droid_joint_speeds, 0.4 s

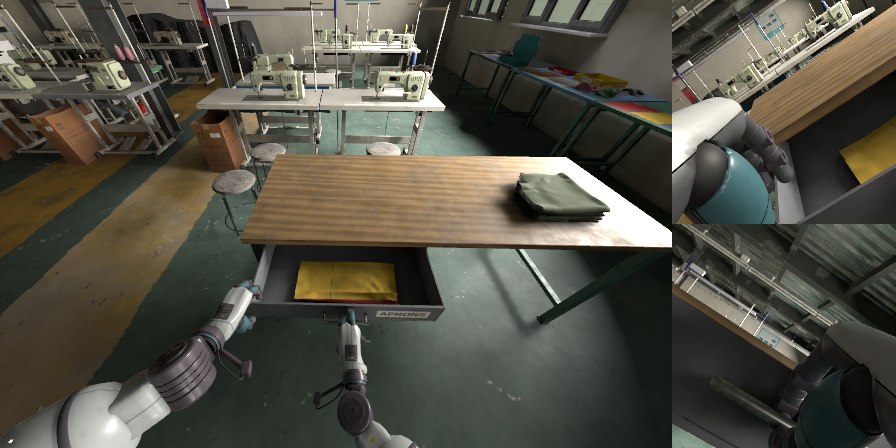R joints -2 15 -35 108 -98 -39 100, 485 -33 709, 77 -2 -64, 64 -2 77, 0, tips 21 45 152, 29 62 152, 6 65 152. L joints 0 56 -24 140 -17 -55 66, 469 239 845, 38 -2 -92, -92 5 -39, 43, tips 22 -26 153, 30 -90 154, 6 -90 154. Torso joints 502. Base. Head 0 45. Camera 183 0 1473, 71 0 -71, 0 -100 0

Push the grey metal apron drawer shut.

[0.19, -0.08, 0.07, -0.12, 0.15, 0.11, -0.10, 1.00, 0.000, 0.000, 0.000, 0.000, 0.000, 0.000, 0.000, 0.000, 0.000, 0.00, 0.00, 0.00, 0.00, 0.00, 0.00, 0.00, 0.64, 0.000, 0.000, 0.000, 0.000, 0.000, 0.000, 0.000, 0.000, 0.000, 0.000, 0.000, 0.000, 0.000, 0.00, 0.00]
